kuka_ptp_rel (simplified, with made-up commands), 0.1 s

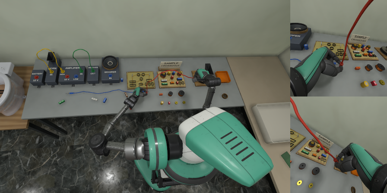R joints 34 1 -9 126 -5 -111 11, 489 -171 1103, 15 -1 -99, 98 -9 15, 0, tips 14 36 124, 16 57 125, 7 44 63, -10 43 56, -22 41 51. L joints 19 67 -41 114 51 -21 72, 482 169 914, 13 -74 -66, -98 -18 0, 1, tips 15 -35 124, 16 -57 126, 6 -45 63, -10 -43 56, -21 -41 51. Torso joints 308. Base. Camera -47 335 2003, 41 -13 -90, -9 -99 10

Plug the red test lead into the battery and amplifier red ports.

R: PTP_REL {A1 -2.75, A2 0.98, A3 1.37, A4 -0.02, A5 4.82, A6 2.60, A7 2.96}
L: PTP_REL {A1 0.17, A2 0.66, A3 -0.03, A4 0.20, A5 0.76, A6 0.20, A7 -0.24}
L: GRIP(0.3)
